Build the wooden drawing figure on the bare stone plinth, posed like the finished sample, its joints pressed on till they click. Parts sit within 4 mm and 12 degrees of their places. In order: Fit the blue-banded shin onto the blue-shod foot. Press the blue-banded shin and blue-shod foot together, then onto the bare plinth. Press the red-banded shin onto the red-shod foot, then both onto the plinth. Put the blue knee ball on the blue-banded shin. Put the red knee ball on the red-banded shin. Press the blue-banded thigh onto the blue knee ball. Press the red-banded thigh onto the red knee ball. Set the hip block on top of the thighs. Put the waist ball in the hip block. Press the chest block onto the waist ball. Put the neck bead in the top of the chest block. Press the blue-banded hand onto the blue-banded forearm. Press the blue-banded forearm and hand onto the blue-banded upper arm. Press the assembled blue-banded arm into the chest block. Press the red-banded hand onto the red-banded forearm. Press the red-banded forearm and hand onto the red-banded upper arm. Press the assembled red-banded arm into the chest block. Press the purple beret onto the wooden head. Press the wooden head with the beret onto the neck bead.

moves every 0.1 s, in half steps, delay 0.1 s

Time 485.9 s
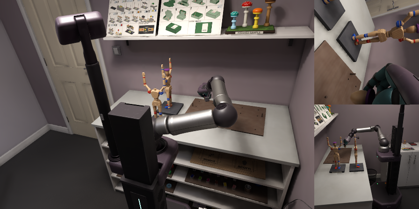C530 R559662551532582548420497559014t515526624i515566626m507545563r490543556l478542551e554617425

R388398502501476502500
R388398504501474502500
R389398505501474502500
R387398506501474502500
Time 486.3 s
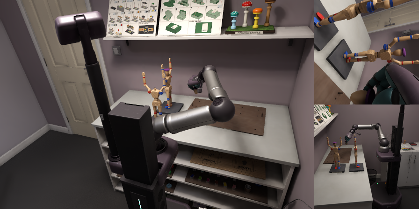C530 R540644551524582552412496547014t515526624i515566626m507545563r490543556l478542551e552611427

R388398508501474502500
R386400508500476500500
R386402508500476500500
R383404507499474498500
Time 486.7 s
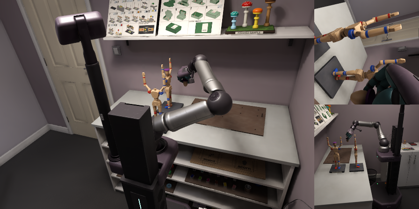C530 R525631552518582554407496537014t515526624i515566626m507545563r490543556l478542551e550604432

R381408506500474500500
R377412507499474498500
R374420504499472498500
R368436499499472496500
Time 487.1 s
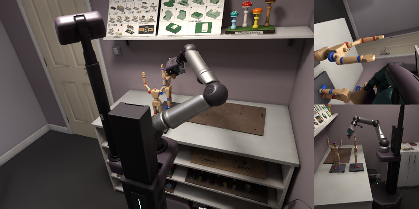C530 R508617553511582556403497524014t515526624i515566626m507545563r490543556l478542551e547598439

R364460492501472496500
R376506482501476496500
R395550475501480496500
R427578471499486498500
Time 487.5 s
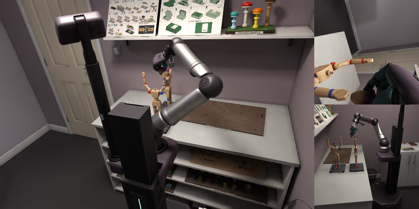C530 R488612552505582557401499511014t515526624i515566626m507545563r490543556l478542551e545594445

R457584473
R477574480500496500500
R489562484
R495542489
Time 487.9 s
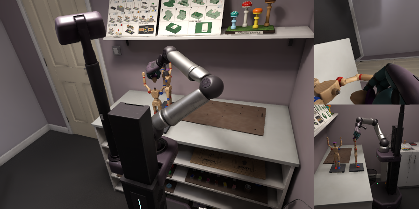C530 R480626548503582557400500506014t515526624i515566626m507545563r490543556l478542551e547596443

hold
hold
hold
hold
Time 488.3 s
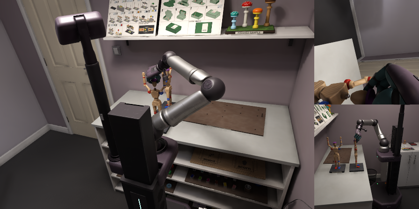C530 R480629548503582557400500506014t515526624i515566626m507545563r490543556l478542551e547597443

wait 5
R501504498501500498500
R501508496
R499512498
R498512501t500516496
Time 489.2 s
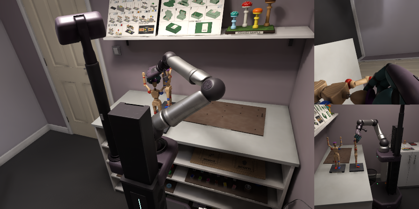C530 R480630547504582557400501506014t515526624i515566626m507545563r490543556l478542551e547597442

R498512501
R498510499
hold
hold
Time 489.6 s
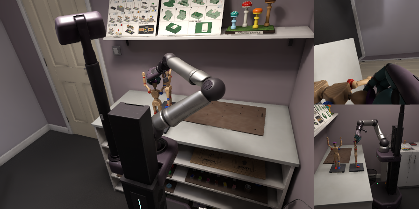C530 R480631548504582558400501506014t513526624i515566626m507545563r490543556l478542551e547597443

hold
hold
R501508498502500501500t504527491i505472489r500500501
R501510498503500503500t506539483i508461480
R503512497504500505500i508461479
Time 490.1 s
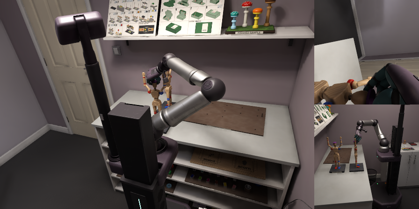C530 R480631547504581558400500506013t513527624i515565625m507545563r490543556l478542551e548598442

R502514499t507540482i508460478
R502516499501500504500r500500499
R502520499499500504500
R504522499499500504500
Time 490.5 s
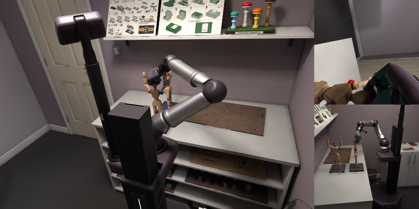C530 R480633547502580559400498506012t512528624i516565625m507545563r490543556l478542551e549600441

R504520499500500506500
R504520499t510538483
R504522499
hold
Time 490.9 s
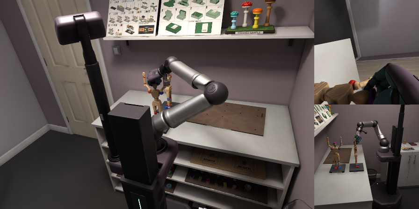C530 R481633547499580560400495506012t511529623i515566625m507545563r490543556l478542551e550602441

R502520501498498501500t509538482i508459479
hold
hold
hold
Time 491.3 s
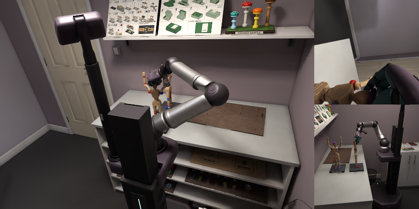C530 R481634547498580560400493506011t509530622i515568625m507545563r490543556l478542551e551603441

hold
R498510501
R496506501t508528490i506467487
R496500499t503510497i502488497
R496498501498500499500t500499500i500501500
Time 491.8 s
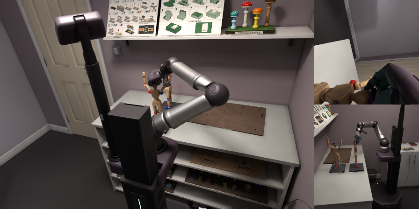C530 R481634547498580560400494505012t508529623i515567625m507545563r490543556l478542551e551603441

Rt500498500i500504500
R498498501t500496500i500505500
Rt503486501i500512500m500499505r500498504l501498502
Rt505487501i500509500m499500506r500499503l501497503
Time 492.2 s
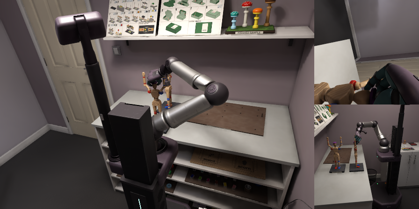C530 R481634548498581559400494505021t509523623i515574626m507545564r490542557l478541552e551602442

Rt505492501i500504500m499500506r500498507l500498505
Rt504498501m500500506r500500504
Rm500499505r500499503l500500503
R498498501r500500502
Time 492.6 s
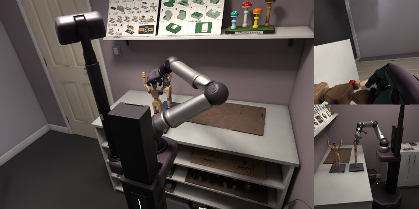C530 R481634548499581559400494505031t514515624i515579626m506544572r490541562l478539556e551602442

R499492517l501500502
R500484535m500500502r500500502
R499474561498502499500m500500501r500500502l500500502
R497466582493504498500
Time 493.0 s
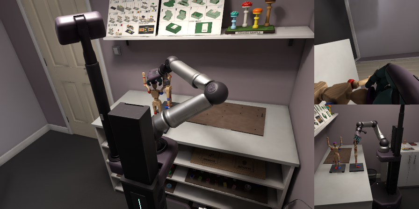C530 R481632550498581559400494506031t515515625i515579626m506544574r490541565l479539558e550601446

R489454603486506496500l500500501
R474444618479510494500t500496500i500504500
R454436612470516490500
R432432595465524487500
